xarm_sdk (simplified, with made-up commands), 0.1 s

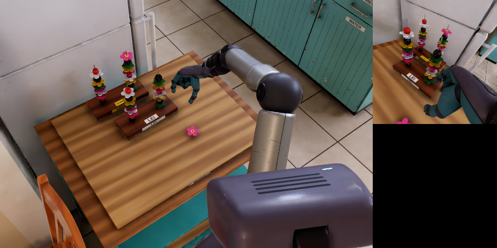R 605 -168 133, -8 37 -93, 95 32 4, 38, tips 15 10 125, 15 83 126, 6 43 74, -10 41 64, -22 39 58. Base. Camera -91 335 1141, 47 -35 -81, -58 -82 2
arm.set_servo_cartesian([605.2, -167.6, 133.4, 177.5, -22.0, 109.5])
arm.set_gripper_position(338)
arm.move_thumb(15.0, 10.1, 124.5)
arm.move_index(14.8, 82.9, 125.7)
arm.move_middle(6.2, 43.5, 73.7)
arm.move_ring(-10.0, 41.1, 64.4)
arm.move_little(-21.8, 39.4, 57.7)
base.move(0.0, 0.0, 0.0)

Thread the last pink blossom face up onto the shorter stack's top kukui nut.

arm.set_servo_cartesian([555.2, -160.3, 87.6, 177.6, -22.1, 110.3])
arm.set_gripper_position(341)
arm.move_thumb(15.0, 10.4, 124.6)
arm.move_index(14.9, 83.1, 125.7)
arm.move_middle(6.2, 43.6, 73.8)
arm.move_ring(-10.0, 40.6, 65.6)
arm.move_little(-21.2, 39.4, 58.8)
